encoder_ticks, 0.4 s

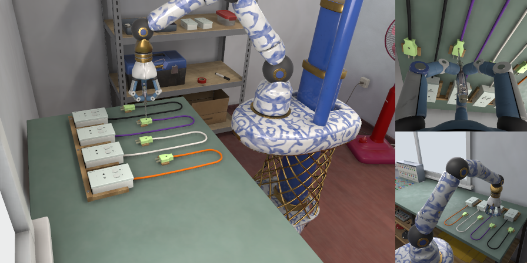R joints 27 30 16 92 -4 59 -89, 535 -117 100, 1 7 -100, 21 98 7, 8, tips 0 -11 131, 9 6 131, -11 7 131. Torso joints 430. Base. Camera 831 964 686, -36 -76 -54, -92 40 5
2358,2386,2225,3097,2000,2722,1030,8,0,-11,131,9,6,131,-11,7,131,430,0,0,2048

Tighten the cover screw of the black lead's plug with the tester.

2358,2389,2225,3098,1999,2719,1031,0,-1,-1,125,-11,-3,113,13,-4,108,430,0,0,2048
